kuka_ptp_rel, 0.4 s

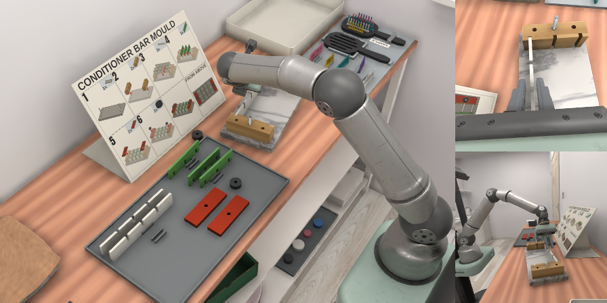R joints -20 35 -32 88 -26 51 86, 634 -158 85, 14 -62 -77, -97 -23 1, 16. Torso joints 367. Camera -25 836 1062, 41 -55 -72, -80 -60 0

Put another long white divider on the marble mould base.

PTP_REL {A1 -2.14, A2 -10.80, A3 4.15, A4 7.48, A5 -3.85, A6 -8.22, A7 -13.29}
